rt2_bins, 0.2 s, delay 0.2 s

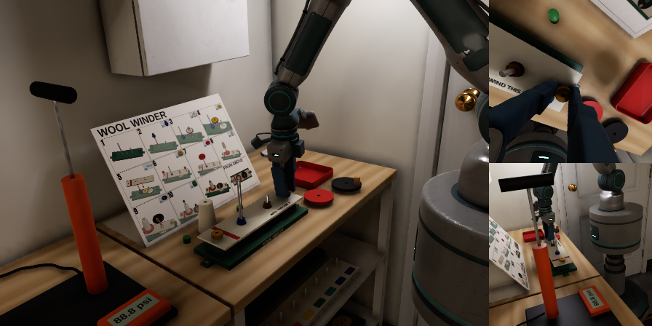R 475 125 62, 3 -11 -99, 28 -95 12, 24. Base. Camera -130 870 517, 66 -65 -37, -71 -70 -6

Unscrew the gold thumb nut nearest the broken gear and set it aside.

0 128 128 128 128 128 129 143 128 128 128
